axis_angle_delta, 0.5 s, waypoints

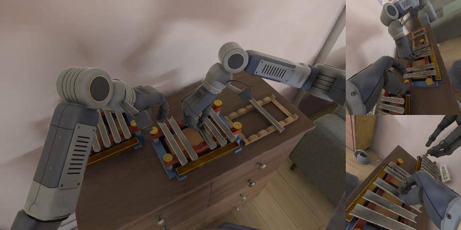R 434 -20 1032, -2 0 -100, 11 99 -1, 0, tips 15 39 124, 24 53 126, 6 52 124, -10 43 56, -22 42 51. L 440 114 1144, 0 0 -100, -30 95 0, 26, tips 15 -26 124, 24 -67 125, 7 -67 126, -10 -40 66, -21 -39 59. Base. Camera 115 224 1588, 56 -28 -78, -53 -85 -7

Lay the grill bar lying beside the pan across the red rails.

right position: -0.1 0.1 -1.3; rotation: 0.03 0.64 0.77 2.8; thumb: 0.0 1.2 -0.4; index: -0.1 -0.4 -0.1; middle: -0.1 -0.6 -0.3; ring: 0.0 0.0 0.0; little: 0.1 -0.1 0.0
left position: 0.0 0.0 0.0; gripper: 2.6; thumb: 0.0 0.0 0.0; index: 0.0 0.0 0.0; middle: 0.0 0.0 0.0; ring: 0.0 0.0 0.0; little: 0.0 0.0 0.0
base: 0.0 0.0 0.0
